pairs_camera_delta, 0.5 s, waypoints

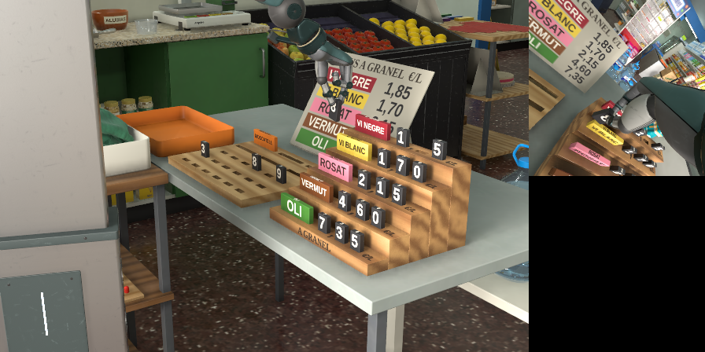R 158 -169 1620, 9 95 30, 88 -22 42, 0, tips 16 36 124, 16 59 125, 7 44 64. Base. Camera 1398, -1 -95 -33

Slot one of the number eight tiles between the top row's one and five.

position x=+133 y=+18 z=-133 rotation rx=-10.1 ry=+2.4 rz=-6.1 grip=-1 thumb thumb_x=+1 thumb_y=+6 thumb_z=-2 index index_x=+1 index_y=-6 index_z=-2 middle middle_x=+0 middle_y=+0 middle_z=+0 | base forward=+0 left=+0 turn_left=+0.0
